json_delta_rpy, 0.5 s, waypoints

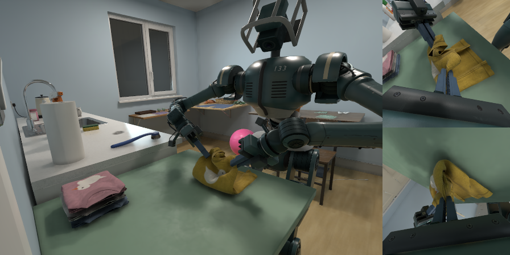R 418 -69 925, -1 79 -62, -70 -45 -56, 4. L 414 53 924, 1 -79 -61, -71 43 -56, 4. Base. Camera 897 369 1182, -66 -71 -23, -72 69 -5

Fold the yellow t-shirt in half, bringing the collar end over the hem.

{"right": {"position": {"x": -19.8, "y": -0.5, "z": -12.0}, "rotation": {"roll": -0.6, "pitch": -11.3, "yaw": 9.4}, "grip": 0.00}, "left": {"position": {"x": -19.8, "y": -0.5, "z": -12.0}, "rotation": {"roll": 1.4, "pitch": -11.4, "yaw": -9.1}}, "base": {"forward": 0.5, "left": -0.2, "turn_left": 0.0}}
